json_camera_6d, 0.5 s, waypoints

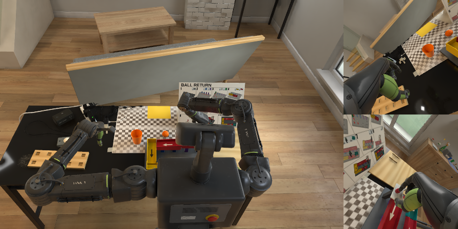R 156 73 1432, -7 70 71, 100 2 8, 11, tips 15 29 123, 16 66 125, 6 44 74, -10 41 66, -21 39 59. L -356 120 1284, -4 70 72, 4 72 -69, 36, tips 15 -11 124, 15 -82 125, 6 -43 74, -10 -40 66, -21 -39 59. Base. Camera 1247, 5 -70 -71
{"right": {"position": [0.156, 0.073, 1.432], "rotation": [-0.042, -0.716, 0.697, 0.996, 0.020, 0.081], "gripper": 0.011, "thumb": [0.015, 0.029, 0.123], "index": [0.016, 0.066, 0.125], "middle": [0.006, 0.044, 0.074], "ring": [-0.010, 0.041, 0.066], "little": [-0.021, 0.039, 0.059]}, "left": {"position": [-0.356, 0.120, 1.284], "rotation": [0.998, 0.000, 0.059, 0.041, 0.719, -0.694], "gripper": 0.036, "thumb": [0.015, -0.011, 0.124], "index": [0.015, -0.082, 0.125], "middle": [0.006, -0.043, 0.074], "ring": [-0.010, -0.040, 0.066], "little": [-0.021, -0.039, 0.059]}, "base": [0.000, 0.000, 0.000]}

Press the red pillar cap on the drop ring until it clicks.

{"right": {"position": [0.155, 0.080, 1.439], "rotation": [-0.042, -0.716, 0.697, 0.996, 0.021, 0.082], "gripper": 0.015, "thumb": [0.015, 0.026, 0.124], "index": [0.015, 0.069, 0.125], "middle": [0.006, 0.044, 0.074], "ring": [-0.010, 0.040, 0.066], "little": [-0.021, 0.039, 0.060]}, "left": {"position": [-0.355, 0.120, 1.283], "rotation": [0.998, 0.001, 0.060, 0.040, 0.719, -0.694], "gripper": 0.037, "thumb": [0.015, -0.011, 0.124], "index": [0.015, -0.082, 0.125], "middle": [0.006, -0.043, 0.074], "ring": [-0.010, -0.040, 0.066], "little": [-0.021, -0.039, 0.059]}, "base": [0.000, 0.000, 0.000]}
